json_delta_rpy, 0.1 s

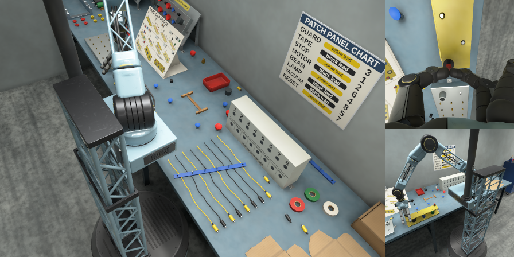R 306 658 122, 0 0 -100, -98 18 0, 0, tips 0 -12 158, 30 125 157, 0 8 161, -30 119 162. Base. Camera -230 -698 1228, 41 51 -76, 82 -58 6

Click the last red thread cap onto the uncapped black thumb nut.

{"arm": {"position": {"x": 0.0, "y": 0.1, "z": -2.8}, "thumb": {"thumb_x": 0.0, "thumb_y": -1.5, "thumb_z": -0.6}, "index": {"index_x": 0.0, "index_y": -1.7, "index_z": 1.4}, "middle": {"middle_x": 0.0, "middle_y": -1.7, "middle_z": -0.7}, "ring": {"ring_x": 0.0, "ring_y": -1.0, "ring_z": 1.5}}}
